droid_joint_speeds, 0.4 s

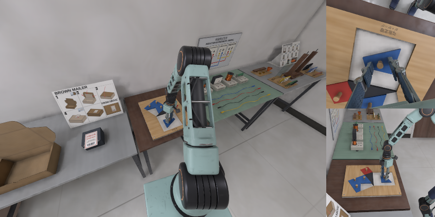R joints 15 50 7 99 -11 32 -39, 532 -86 35, 0 0 -100, -62 78 -1, 45. Torso joints 383. Base. Camera -3 114 752, 67 -18 -72, -26 -96 0

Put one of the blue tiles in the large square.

[0.00, 0.00, 0.00, 0.00, 0.01, 0.00, 0.02, 1.00, 0.000, 0.000, 0.000, 0.000]
